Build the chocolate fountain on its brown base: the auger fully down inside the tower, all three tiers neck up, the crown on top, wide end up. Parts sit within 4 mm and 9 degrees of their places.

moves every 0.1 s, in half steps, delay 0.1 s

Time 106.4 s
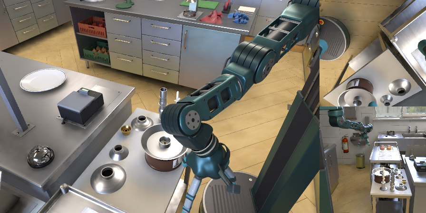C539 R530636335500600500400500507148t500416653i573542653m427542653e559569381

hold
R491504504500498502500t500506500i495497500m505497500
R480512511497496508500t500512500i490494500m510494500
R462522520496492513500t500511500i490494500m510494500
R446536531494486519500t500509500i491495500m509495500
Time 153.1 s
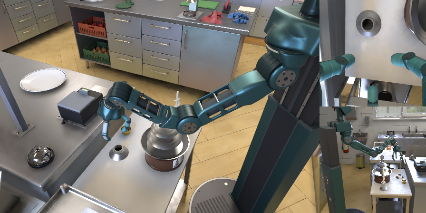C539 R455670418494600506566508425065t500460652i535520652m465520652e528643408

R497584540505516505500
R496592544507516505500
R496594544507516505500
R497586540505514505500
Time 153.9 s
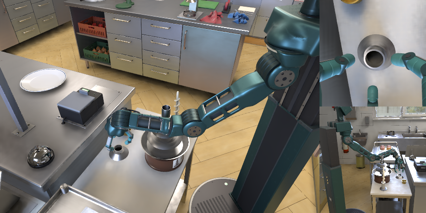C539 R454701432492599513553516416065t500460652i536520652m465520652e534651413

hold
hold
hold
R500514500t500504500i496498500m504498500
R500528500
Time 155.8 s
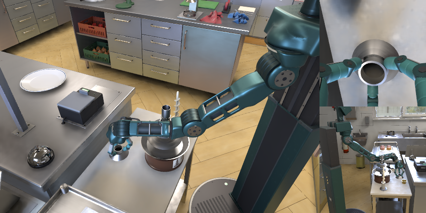C539 R454711432491599513553516416041t500472652i525514652m474515652e534651413

R501468496i493496498m507496498
R500444488t500506498i492495497m508496497
R499424482500498500500i491495497m509495497
R499408473498496500500t500508497i490494496m510494496
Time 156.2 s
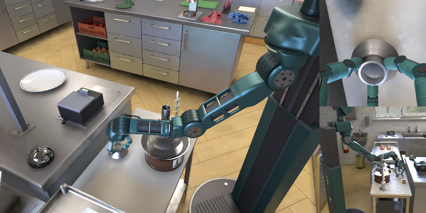C539 R454702431491599513553516417040t500472652i524514652m475515652e534651412

R497402469496492497500i489494496m511494496
R497398469496490497500t500509497i488493495m512493495
R497398469498488498500
R497398469498488498500
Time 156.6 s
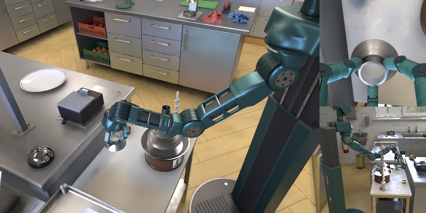C539 R453681424491599511558514420039t500473652i524514652m475514652e530647409

R498400467497488495500
R499400469497488495500
R499400469496488497500
R497400469496490497500
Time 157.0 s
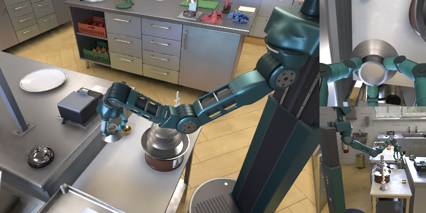C539 R453659417493599508565511425039t500473652i524514652m475514652e524637406

R497400469498490498500
R499408471498492498500
R498422475
R499442482498498500500
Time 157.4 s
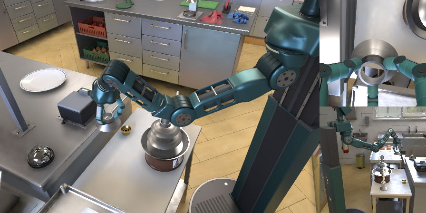C539 R453639411494600506570509429039t500473652i524514652m475514652e518624403

R500462488
R499480494
hold
hold
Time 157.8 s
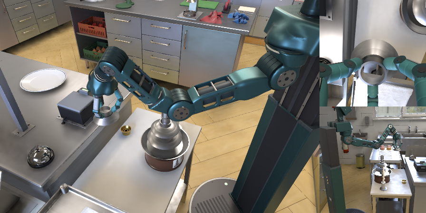C539 R453632408494600506571508430039t500473652i524514652m475514652e517620402

hold
B497500500
B488500500
B475500500
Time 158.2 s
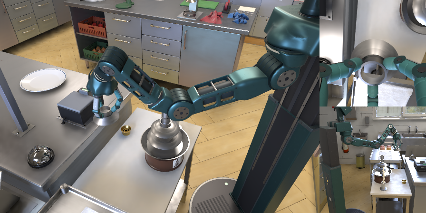C539 R453632409494600506571508430039t500473652i524514652m475514652e519620402

B462500500
B451500499
B443500499
B438500499
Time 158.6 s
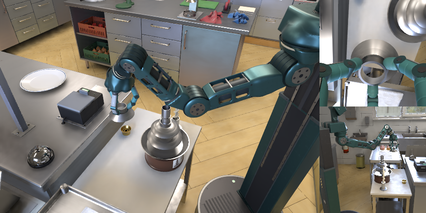C539 R473632416494600506571508430039t500473652i524514652m475514652e537620409

B437500500
B439500500
B444500499
B450500499
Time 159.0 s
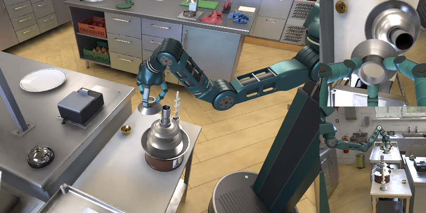C539 R498632425494600505571508430039t500473652i524514652m475514652e562620418

B461500500
B473500500
B486500500
hold
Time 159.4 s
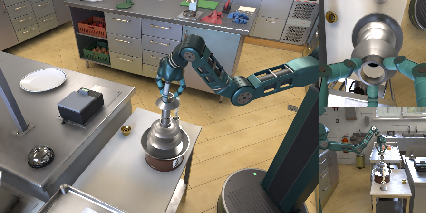C539 R510631430493600505570509430039t500473652i524514652m475514652e574620423

hold
hold
hold
hold
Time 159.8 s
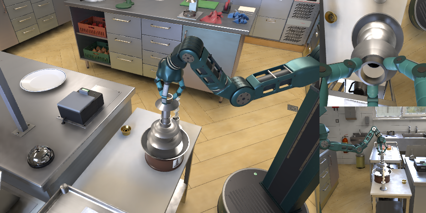C539 R509632430494600506571508430039t500473652i524514652m475514652e574620423

R499508496502500502500
R491522492504500503500
R491534492
R496536497
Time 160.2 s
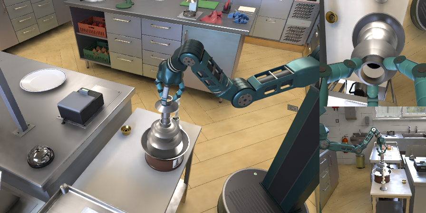C539 R508636429493599507570510430039t500473652i524514652m475514652e575622422

R500534500
R502524500
R502520500
R500520498
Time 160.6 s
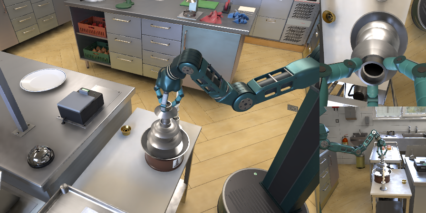C539 R508642429492599507570510430039t500473652i524514652m475514652e576627422

R500522498
R500526500
R500526500
R500524500
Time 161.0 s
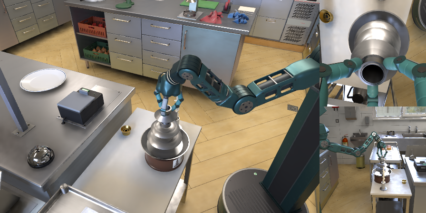C539 R508648429492599507570510430039t500473652i524514652m475514652e578630422

R500520500
R500516500
R500512500
R500510500
